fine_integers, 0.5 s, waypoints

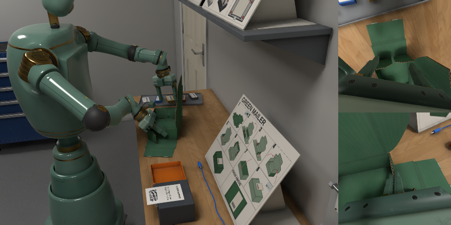R 502 -105 38, 74 -4 -67, -5 -100 1, 2. L 505 137 104, 15 -8 -98, 88 -44 17, 81. Base. Camera 641 -1318 735, -8 89 -44, 100 7 -5
50201,-10534,3824,28486,-709,12574,200,50478,13685,10416,25382,15743,1281,8145,0,0,0

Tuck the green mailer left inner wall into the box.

50237,-10553,3408,28452,-759,12324,38,50731,17172,10017,28911,6617,4332,8845,15,55,1
